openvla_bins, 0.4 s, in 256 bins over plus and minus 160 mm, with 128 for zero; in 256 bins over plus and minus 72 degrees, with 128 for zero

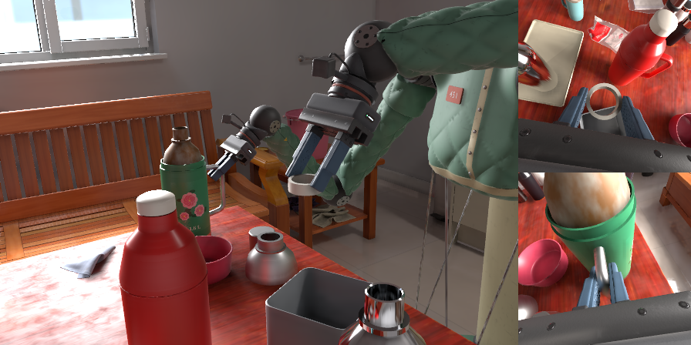R -122 6 1379, -67 72 -15, -45 -25 86, 13. L 68 6 719, -48 87 -6, -53 -24 82, 50. Base. Camera 573, -4 -96 -29

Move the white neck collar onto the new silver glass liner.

128 128 128 128 128 128 0 162 149 59 128 116 124 111 128 128 128
